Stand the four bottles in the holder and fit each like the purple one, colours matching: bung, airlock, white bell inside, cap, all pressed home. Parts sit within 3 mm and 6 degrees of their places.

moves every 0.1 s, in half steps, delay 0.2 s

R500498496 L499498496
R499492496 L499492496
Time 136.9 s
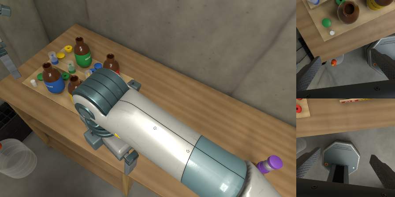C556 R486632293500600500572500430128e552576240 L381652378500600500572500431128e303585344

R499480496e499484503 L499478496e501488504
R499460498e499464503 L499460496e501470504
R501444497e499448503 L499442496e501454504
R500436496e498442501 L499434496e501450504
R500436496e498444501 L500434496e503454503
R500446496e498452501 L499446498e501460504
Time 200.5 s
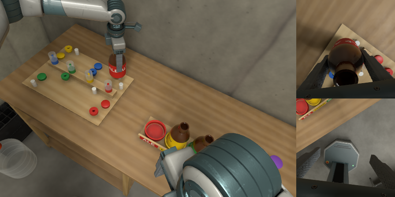C556 R522615259500600500537500407128e560559184 L482674410500600500527500404079e401592388

L598492407e596508498
L590494400
L584492395
L577492387
L569494384
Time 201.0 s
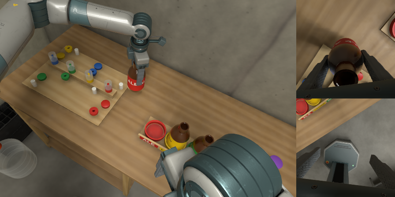C556 R522615259500600500537500407128e560559184 L505674392500600500527500404079e420595389

L561494379
L553494375e580512480
L546496372e580510478
L537500373e577508477
L528506382
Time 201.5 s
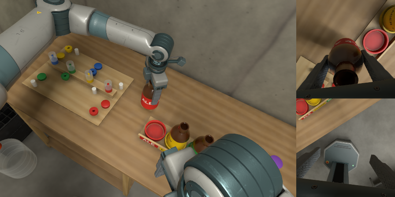C556 R522615259500600500537500407128e560559184 L520674367500600500527500404079e437598386

L520512400
L511518432
L503522458
L501514480
hold
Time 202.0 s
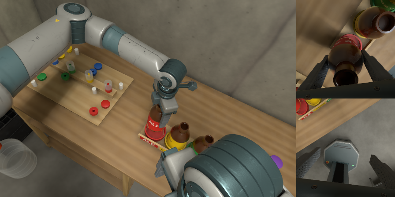C556 R522615259500600500537500407128e560559184 L527677344500600500527500404079e450601381

hold
hold
hold
L499496498
L499498498
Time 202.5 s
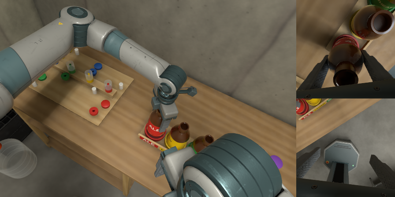C556 R522615259500600500537500407128e560559184 L527680342500600500527500404079e452603381

L499502498
L499504496
L499506496
L499508496
L499508498
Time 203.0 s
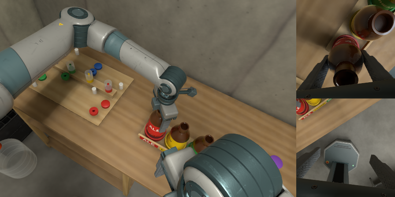C556 R522615259500600500537500407128e560559184 L527681342500600500527500404079e452603381

L499508498
L499506496
L499506496
L499506496
L499508496
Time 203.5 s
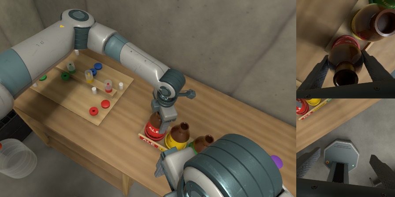C556 R522615259500600500537500407128e560559184 L527685342500600500527500404079e452605380

L497508497
L497508497
L497506499
L499506498
L499506498
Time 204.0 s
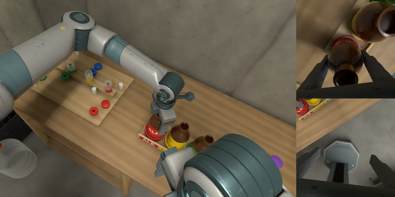C556 R522615259500600500537500407128e560559184 L527688342500600500527500404079e452606380

L499508498
L499492498
hold
hold
hold
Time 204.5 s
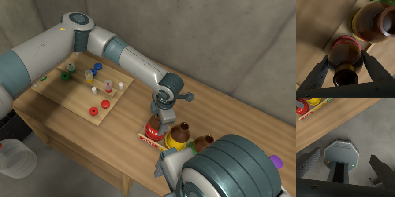C556 R522615259500600500537500407128e560559185 L527689342500600500527500404079e452607380

hold
hold
L499498496500500500521
hold
hold
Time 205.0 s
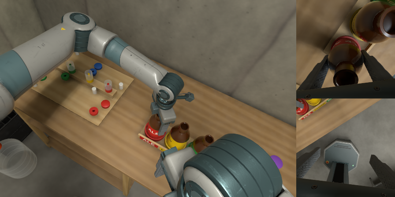C556 R522615259500600500537500407128e560559184 L527689342500600500527500404079e452607380

hold
hold
hold
hold
hold
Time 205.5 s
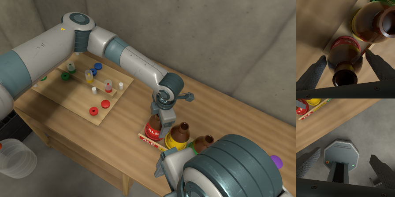C556 R522615259500600500537500407128e560559185 L527689342500600500527500404100e452607380

hold
hold
L497498497
hold
hold
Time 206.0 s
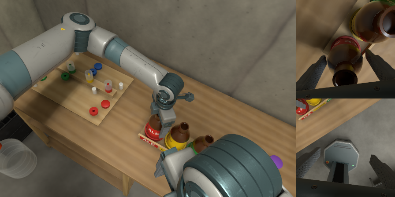C556 R522615259500600500537500407128e560559185 L527689342500600500527500404100e452607380

hold
L497472499
L497444497
L499408496
L499384496
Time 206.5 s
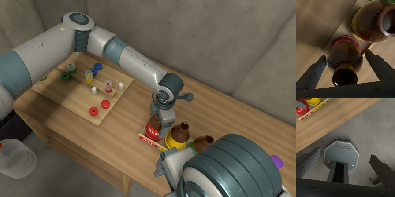C556 R522615259500600500537500407128e560559185 L527688342500600500527500404100e452607380

L495370498
L489366500e497434510
L478368504501496502500e491436510
L466374511500494500500e475438514
L438400523500490500500e448456520
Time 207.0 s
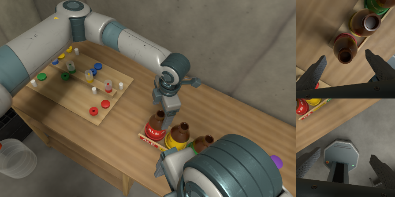C556 R522615259500600500537500407128e560559185 L526665342500600500527500404100e451597382

L413432535500488500500
L392468547501486502500
L386492556501484502460
L385510563499482503460
L388518566499482503474
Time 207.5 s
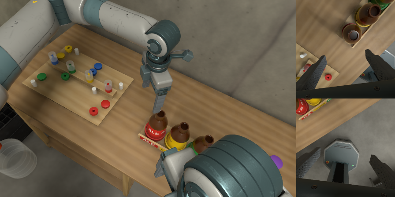C556 R522615259500600500537500407128e560559185 L513646348501600500534500406100e437587387

L389522570500484500500
L393524573500484500500e371494498
L397524579500484500500
L401526584501482502500
L405528589501482502500
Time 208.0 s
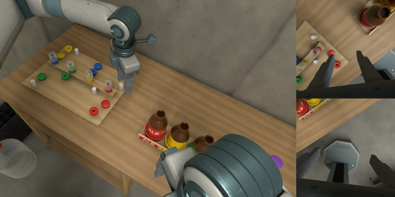C556 R522615259500600500537500407128e560559184 L489650363501600500545500411056e408588389

L411526592501482502500
L415526596500484500500
L420526599502484499500
L423526602502484499500
L426528605503482501500
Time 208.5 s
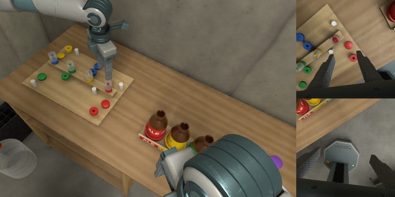C556 R522615259500600500537500407128e561559184 L469656382500600499556499417056e384586385

L433532606503482501500
L438542607503484501500
L447556603502486499500
L454568592502486499500
L469576570502490499500
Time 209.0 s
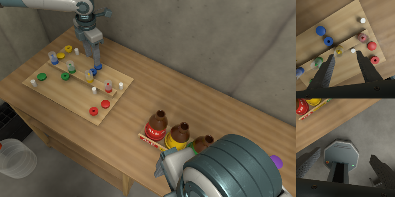C556 R522615259500600500537500407128e561559184 L454663405500600499566500425056e373584381

L480578544502492499500
L490566519
L496550506
L499528498
hold
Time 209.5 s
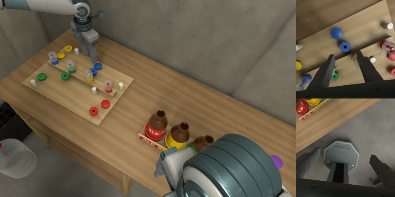C556 R522615259500600500537500407128e561559184 L447679420500600499572499430056e374585382

hold
hold
hold
L499510498
L499526498
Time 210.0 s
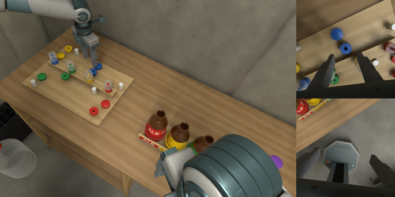C556 R522615259500600500537500407128e561559184 L447683420500600500572500430056e375586382

L499550496
L501566497
L499574496
L499570498
L497558499
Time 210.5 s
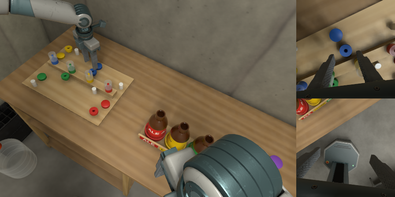C556 R522615259500600500537500407128e561559184 L447690420500600500572500430056e378587383

L499544496
L499526496
L499512498
hold
hold
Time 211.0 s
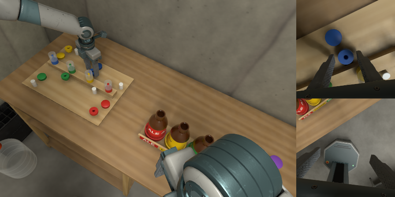C556 R522615259500600500537500407128e561559184 L447703420500600500572500430056e382591385

hold
L499498496501500502460
L499498496501500502460
L500498496500500500460
L499496498500500500490
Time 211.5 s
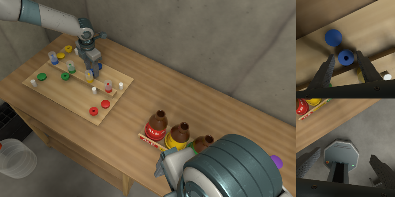C556 R522615259500600500537500407128e561559184 L447704420500600500572500430044e383591385

L499488498500500500490
L499474498500500500490
L499456498
L499440496
L499438496
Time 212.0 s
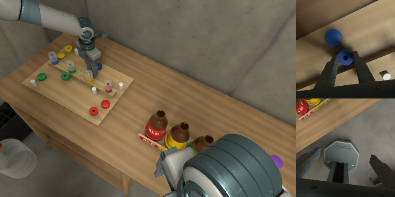C556 R522615259500600500537500407128e561559184 L447702420500600500572500430038e383591385

L499446496
L499462498
L497478499
hold
hold
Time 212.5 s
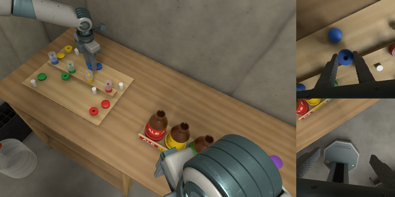C556 R522615259500600500537500407128e561559184 L447692420500600500572500430038e378588383

hold
L508476493
L521454488
L554440473
L584442457
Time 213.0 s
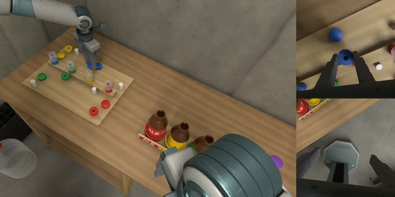C556 R522615259500600500537500407128e561559184 L447690420500600500572500430038e378587383

L608452446
L617462441
L618470438
L618474434
L618474432
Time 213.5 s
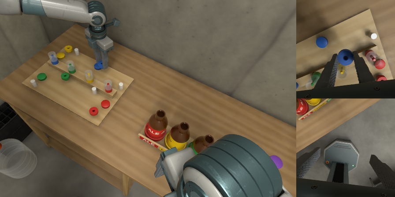C556 R522615259500600500537500407128e561559184 L464679412500600500572500430038e386590386

L617476430
L616474428e605518507
L615476426e610514503
L613476425e611510499
L612476423
